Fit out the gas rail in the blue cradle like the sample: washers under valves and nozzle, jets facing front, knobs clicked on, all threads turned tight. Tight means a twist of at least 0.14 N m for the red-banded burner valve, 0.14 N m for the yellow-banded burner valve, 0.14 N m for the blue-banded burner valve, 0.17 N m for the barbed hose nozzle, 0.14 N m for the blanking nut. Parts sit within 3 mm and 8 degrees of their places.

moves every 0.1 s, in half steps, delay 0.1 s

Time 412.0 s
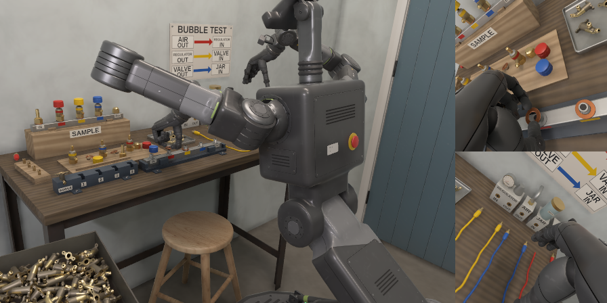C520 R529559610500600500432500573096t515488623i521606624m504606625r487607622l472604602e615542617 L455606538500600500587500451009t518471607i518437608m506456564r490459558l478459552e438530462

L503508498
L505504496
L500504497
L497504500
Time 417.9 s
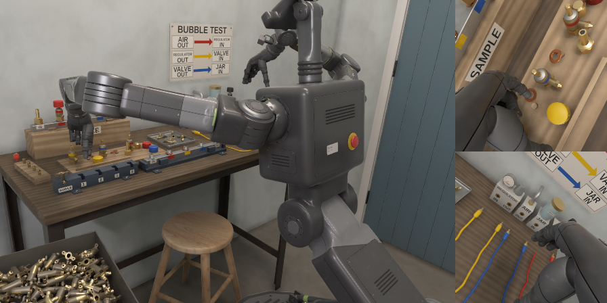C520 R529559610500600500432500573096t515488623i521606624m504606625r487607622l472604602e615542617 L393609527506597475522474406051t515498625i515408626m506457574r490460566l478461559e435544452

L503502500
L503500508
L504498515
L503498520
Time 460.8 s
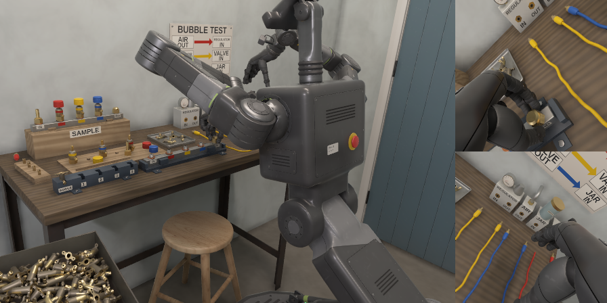C520 R530559610500600500432500573096t515488623i521606624m504606625r487607622l472604602e615542617 L493605573500600500560500420020t515472625i524437626m506437625r490460566l478461560e453526505

Lt501493498i500504499m500504499
Lt502482494i498509497m500510497r500500497l501500498
L500500497500504500500t502481493i498510496m499511496
L500498497500530500500t502479493i498511496r500500497l501499497
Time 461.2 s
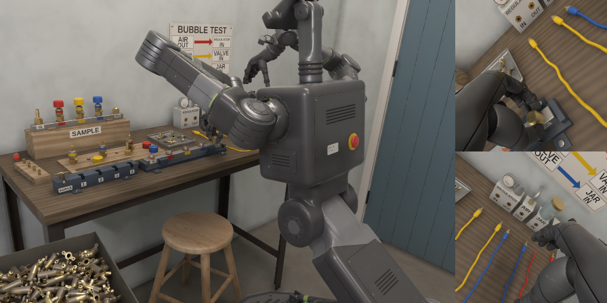C520 R530559610500600500432500573096t515488623i521606624m504606625r487607622l472604602e615542617 L493605573500600500560500420017t515469624i524438626m507437625r490460565l479461559e453526505

L500498497500560500500t502478492i498512495m499511495r500500497l501500497
L498498497502572499500t503477491r500500497e465512446
L498498497502570499500t502475489i498511495m500513494r500500497l500500498
L498496497502560499500t500472488i498513495m500513494r500500497l500500498
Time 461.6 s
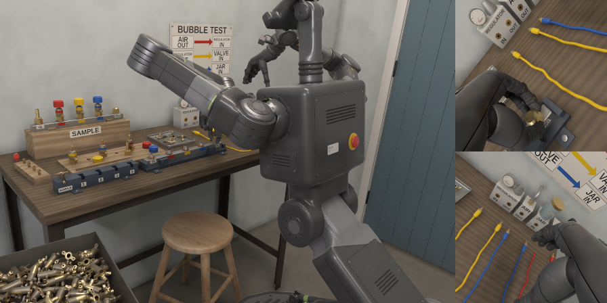C520 R529559610500600500432500573096t515488623i521606624m504606625r487607622l472604602e614542617 L493605573500600500525500403013t519467624i524440625m505439624r490460561l479461556e446528496

L499496498500548500500t498472488i497515495m500514494l500500498
L500496500500528500500t496473488i497515494r500499497l500499498
Lt495473488l500499498
L500498497
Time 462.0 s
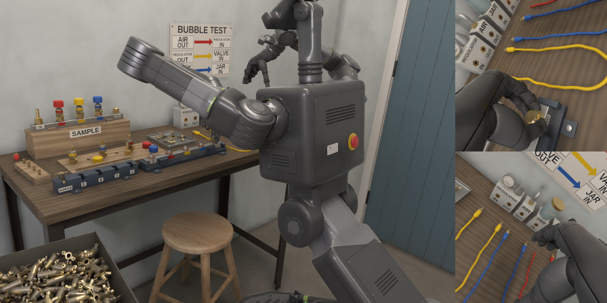C520 R530559610500600500432500573096t515488623i521606624m504606625r487607622l472604602e615542617 L493605573499600500497500400012t521467623i523439625m505440625r491459558l479460553e444529492

Lt494472487r499499499l500499499
L500498497500504500500
L500498497500524500500t493473487r499499499l500499499e497494490
L500498497500542500500
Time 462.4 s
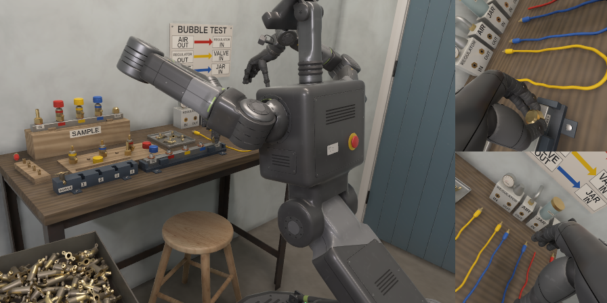C520 R530559610500600500432500573096t515488623i521606624m504606625r487607622l472604602e615542617 L493605573499600500492500400012t521466623i523439625m505440625r490458557l478459552e444528492

L500498497500548500500t491473488r500498499
L500498497502540499500
L500498497502524499500
Lt490473488
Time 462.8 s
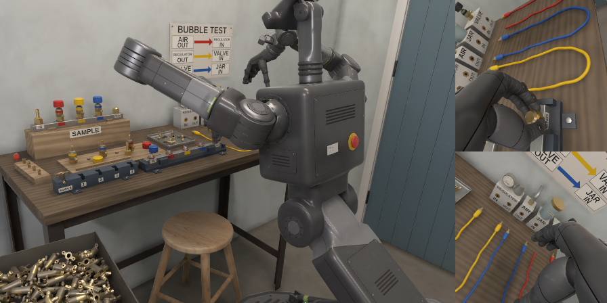C520 R530559610500600500432500573096t515488623i521606624m504606625r487607622l472604602e615542617 L493605573500600500466500406012t521466623i523439625m505440625r490457556l478458551e443530489

hold
Lt488473487m501513493
Lt495480492i499511496m500510495
Lt496493498i500504499m500504499
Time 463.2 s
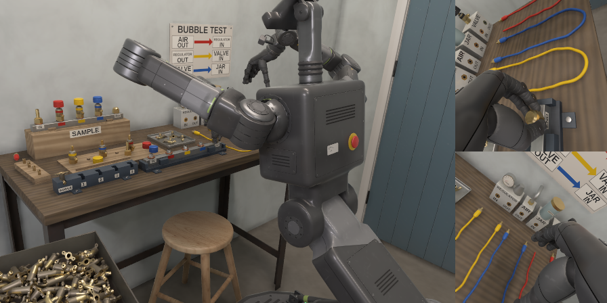C520 R530559610500600500432500573096t515488623i521606624m504606625r487607622l472604602e615542617 L493605573500600500466500406012t521467623i523440625m505439625r490457556l478458551e443530489

Lt500501500i500499500m499500500
Lt500501500i499498500m500499500
Lt500501500i499498500m500498500
Lt499502500i500498500m500497500
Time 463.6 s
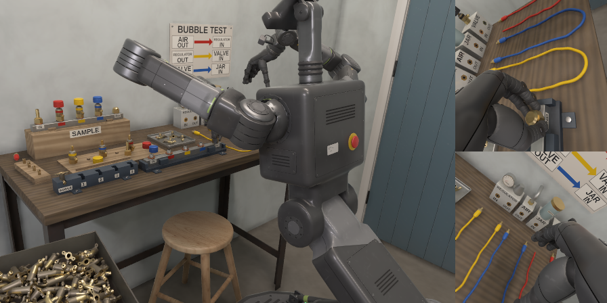C520 R530559610500600500432500573096t515488623i521606624m504606625r487607622l472604602e615542617 L493605573500600500465500406017t522469624i523437625m505437625r490457556l478458551e443530489

Lt498506500i500494500m500494500r500501501l500501501
Lt495511500i501491500m501491500r500501502l501502503
Lt495509500r500502506l501502505
Lt496505500r500501504
L500494497m501498500r500501507
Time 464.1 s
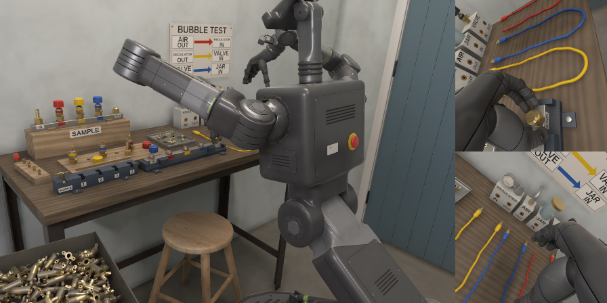C520 R530559610500600500432500573096t515488623i521606624m504606625r487607622l472604602e615542617 L493605573500600500465500406035t517479624i524429625m505429625r490459560l479461555e443530489

L498480497500498500500r500501505l500500502
L494464495500492500500r500502503e506476488
L481456492500478500500t499499500r500500502l500500502
L466458485500466500500i500501500m500502500r500500501l500500503
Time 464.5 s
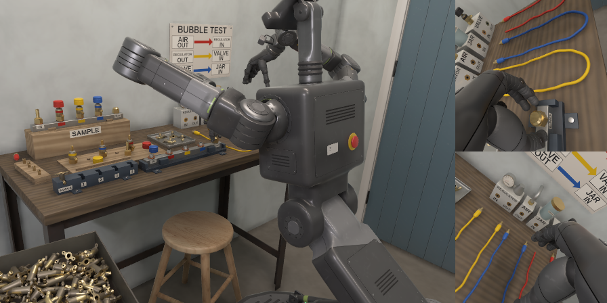C520 R529559610500600500432500573096t515488623i521606624m504606625r487607622l472604602e615542617 L492601573500600500469500405036t516479624i524428625m506427625r490460565l478461557e443526487

L447468479500452500500t499497500l500500502
L434480475500442500500t501487498i499506499m500506498r500500498l501500499
L427490472500434500500t500501500i500499500m501500500r499500500l501500500
L421494471500432500500t501490498i499505499m500506498r500500499l501500499e503484470
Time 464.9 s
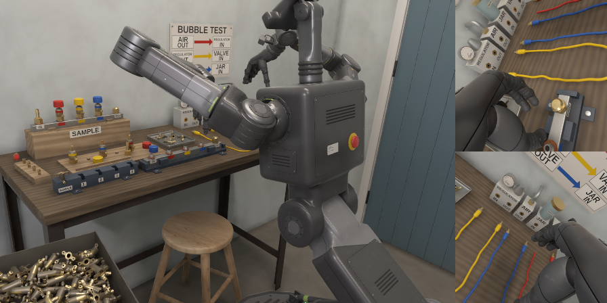C520 R530559610500600500432500573096t515488623i521606624m504606625r487607622l472604602e615542617 L481595569500600500504500400026t516472623i523431624m506431624r490460565l479461558e443522478

L421496471500430500500t499505501i500498501m500498501r500500501l500500501
L421498471498430501500l500500501
L423500470498430501500t499506502
L421498471498430501500e502490493
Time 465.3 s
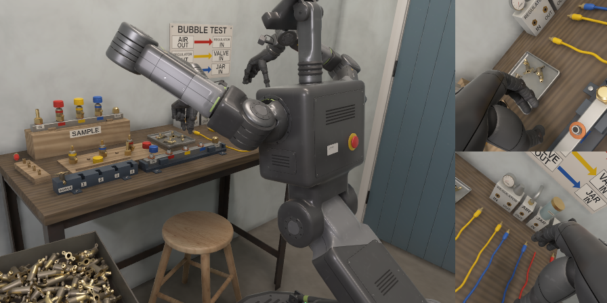C520 R530559610500600500432500573096t515488623i521606624m504606625r487607622l472604602e615542617 L465595563500600500551500414030t515475624i523430625m506430625r490460566l479461559e443520474

L421498471500432500500e506490501
L421498471501430502500
L423498470500430503500
L424498472498432501500e496512511
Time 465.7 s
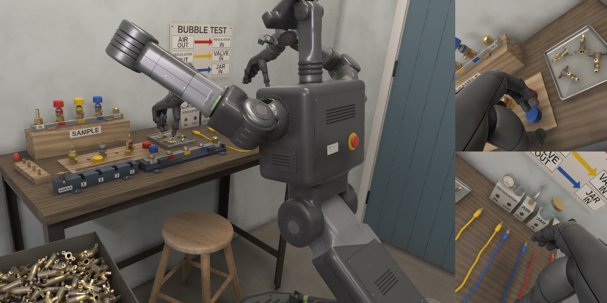C520 R529559610500600500432500573096t515488623i521606624m504606625r487607622l472604602e615542617 L449595558500600501586500448032t515477625i523430625m506430625r490460566l479461560e444519474

L422498473500432500500e491522512
L424500472500432500500
L427498472498436501500
L434498475498440501500
